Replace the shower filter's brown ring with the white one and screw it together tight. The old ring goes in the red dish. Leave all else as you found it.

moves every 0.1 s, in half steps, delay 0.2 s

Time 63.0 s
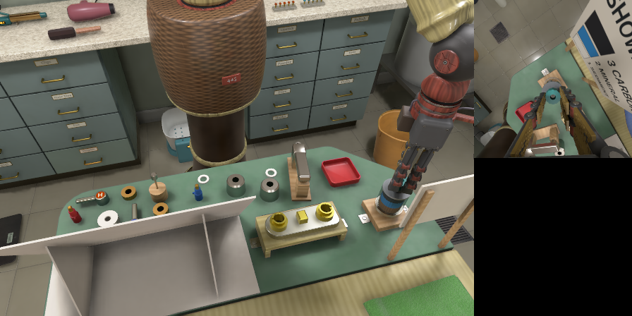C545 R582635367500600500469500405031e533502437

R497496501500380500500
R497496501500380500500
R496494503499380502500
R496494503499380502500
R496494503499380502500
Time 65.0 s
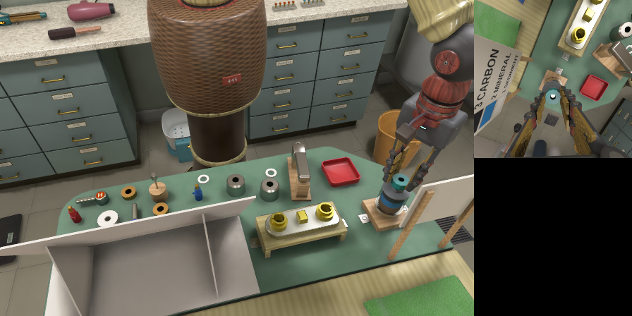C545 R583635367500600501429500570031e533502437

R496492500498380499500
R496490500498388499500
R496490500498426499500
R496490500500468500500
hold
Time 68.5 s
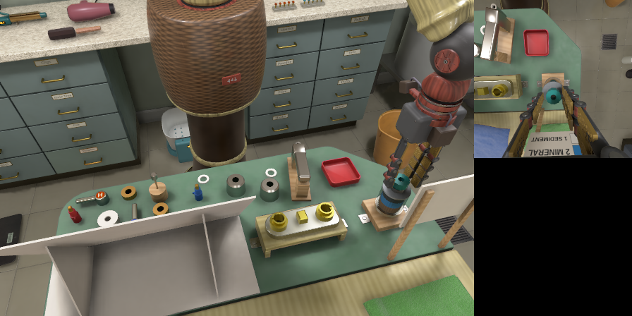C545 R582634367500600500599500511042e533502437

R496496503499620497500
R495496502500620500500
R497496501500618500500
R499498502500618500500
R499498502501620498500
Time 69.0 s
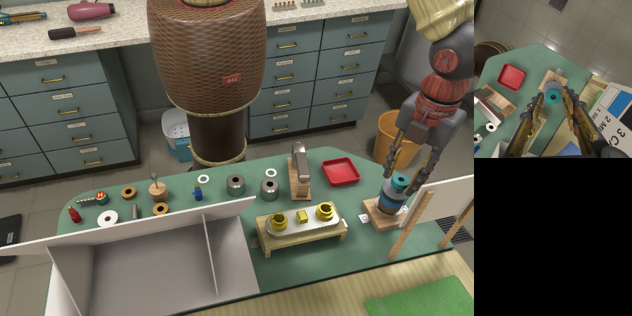C545 R582634367500600500560500420042e533502437

R496496503501620498500
R496496500498620499500
R496496503498612499500
R496496503500574500500
R497496501
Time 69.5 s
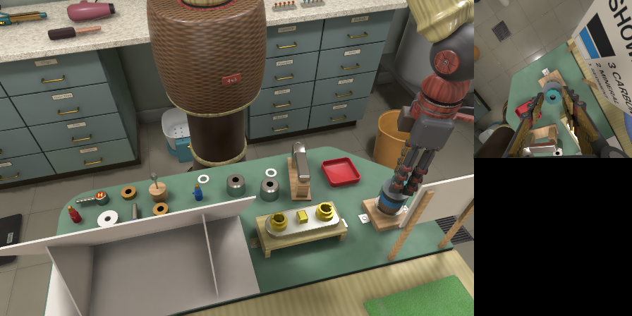C545 R582635367500600500462500407042e533502437

hold
R497498501500500500478
Re509504491
hold
hold
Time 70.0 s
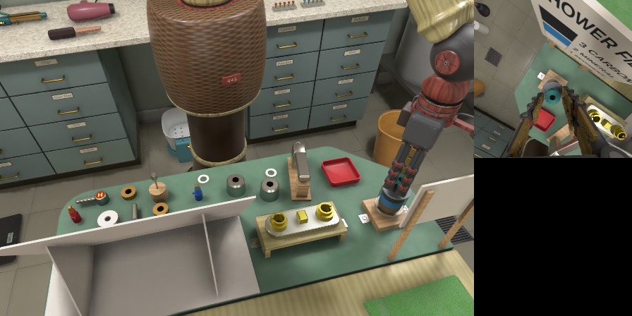C545 R583635367500600500434500425042e533502437

hold
hold
hold
hold
hold
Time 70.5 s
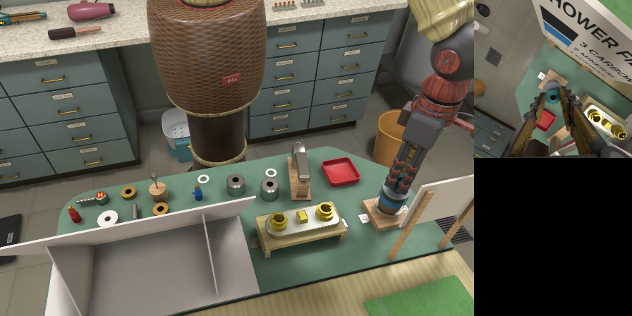C545 R583635367500600500434500425032e533502437

hold
R497496501500492500500
R497496501500454500500
R497494501500410500500
R497494501500386500500
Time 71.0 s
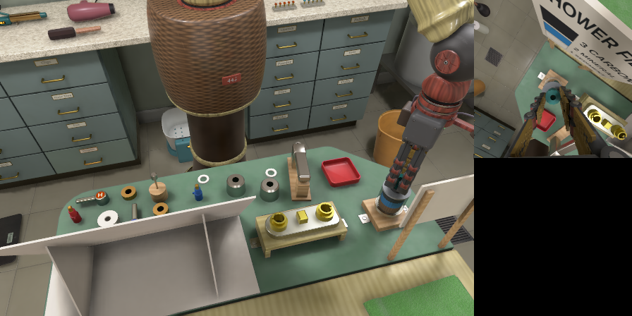C545 R583635367500600500436500424031e533502437

R497494501500382500500
R497494501500380500500
R497492501500380500500
R497492501500380500500
R497492501500380500500
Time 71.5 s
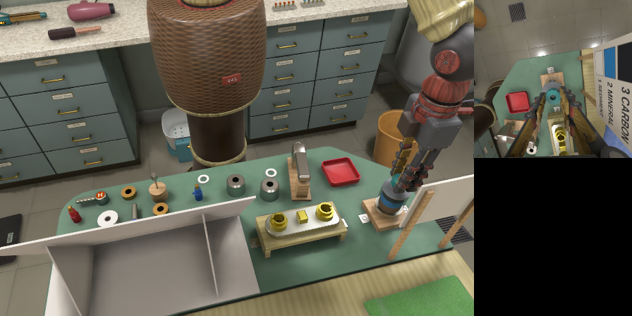C545 R583635367500600500520500402031e533502437

R496492503500380500500
R496490503500380500500
R496490503500380500500
R496490503499380502500
R496490503499382502500
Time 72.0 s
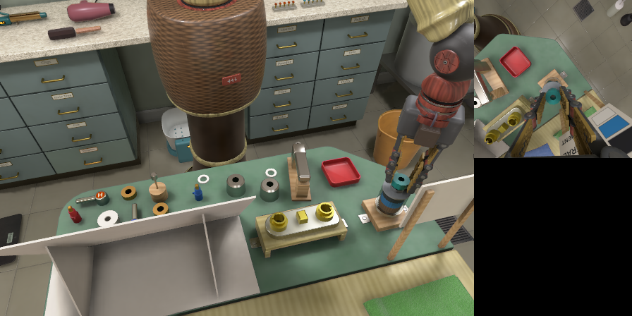C545 R583635367500600500595500468031e533501437

R496490503500388500500
R496490503500426500500
hold
hold
R496490503500500500500
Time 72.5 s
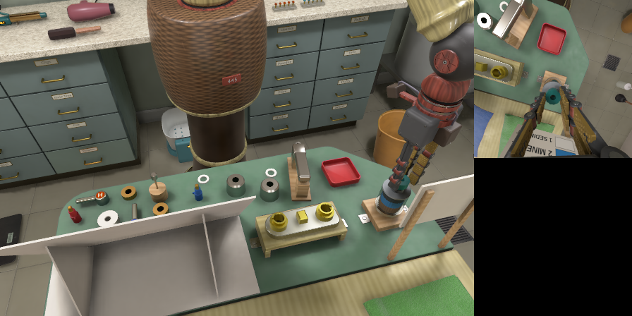C545 R583634367500600500583500556031e533501437

hold
hold
R496490503499456502500
R496490503499410502500
R496490503499382502500
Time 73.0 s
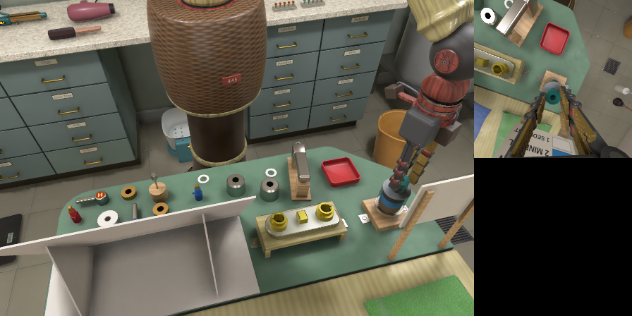C545 R583634367500600500580500560031e533501437

R495490502499380502500
R495490502499380502500
R495490502499380502500
R496496503500380500500
R498500499500380500500
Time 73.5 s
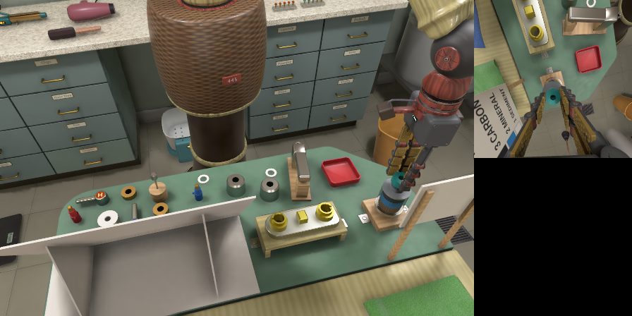C545 R583633367500600500503500600031e533500437

R498500499500382500500
R497498501500382500500
R498496504500380500500
R496494503500380500500
R496496503500380500500
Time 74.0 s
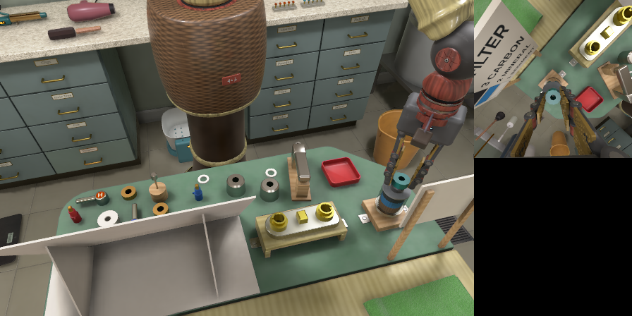C545 R583634367500600500411500545031e533501437

R496496503500388500500
R496496503500426500500
hold
R497496501498494499500
R497496501
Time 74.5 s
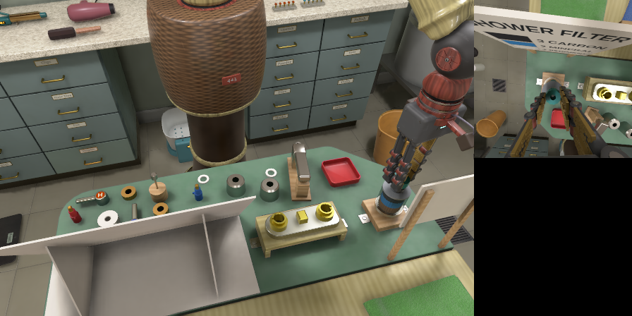C545 R582633367500600500407500463031e533501437

hold
hold
R496480503
R494466504500502500500
R484456510500504500500
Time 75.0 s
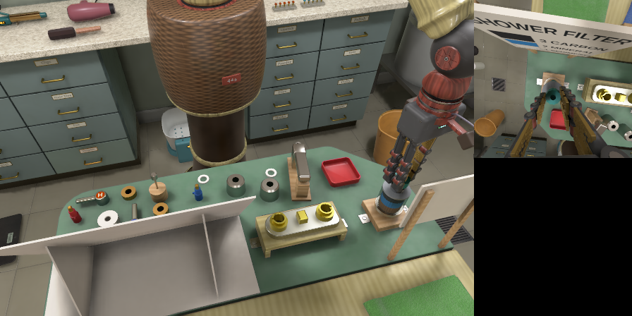C545 R583633367500600500407500462031e533501437

R470464521502508501500
R449478535500514500500
R433498545500518500500
R430524548500518500500
R440546540502516501500
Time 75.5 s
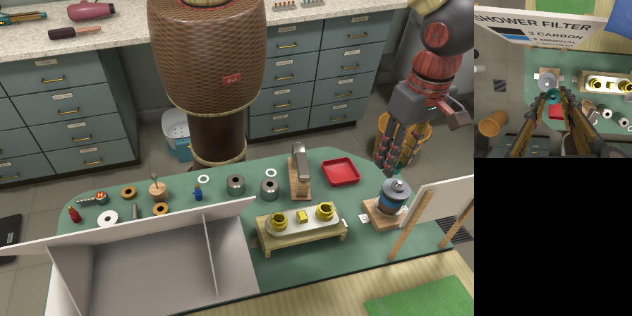C545 R576626372500600499405500469031e529493441

R456576530502512501500
R471596519502508501500
R483608512500504500500
R491604505
R496584503
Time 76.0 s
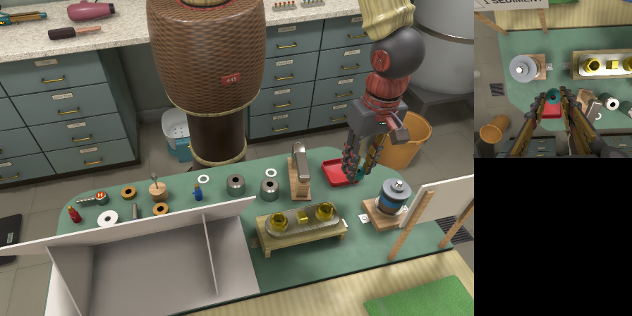C545 R564644380499600501402500479031e526494440

R496560503
R497538501
R496526503
R498510499
hold
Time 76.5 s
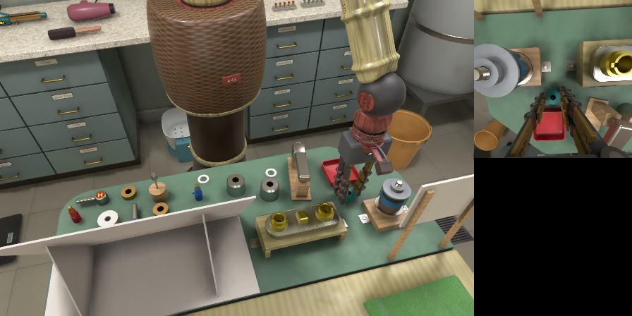C545 R564662380500600500402500480031e529508435

R497500501
hold
hold
R497500501500500500511
hold
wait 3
